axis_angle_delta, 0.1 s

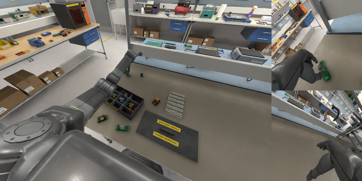R 382 -424 1173, 0 0 -100, 88 -48 0, 96, tips 15 -12 123, 21 106 124, 4 106 125, -13 107 122, -28 104 102. L 662 381 905, 1 1 -100, -52 -85 -2, 22, tips 15 -21 124, 15 -72 126, 7 -43 74, -10 -40 66, -22 -39 60. Base. Head 23 49. Camera 71 30 1422, 59 26 -76, 40 -92 -1

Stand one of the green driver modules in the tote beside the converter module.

right position: 0.0 0.0 0.0; rotation: -0.49 -0.86 -0.10 0.1
left position: 0.0 0.0 -0.8; rotation: 0.35 -0.94 0.03 0.1; gripper: 1.3; thumb: 0.0 -0.6 0.0; index: 0.0 0.7 0.0; middle: 0.0 0.0 0.0; ring: 0.0 0.0 0.0; little: 0.0 0.0 0.0
base: 0.0 0.0 0.0
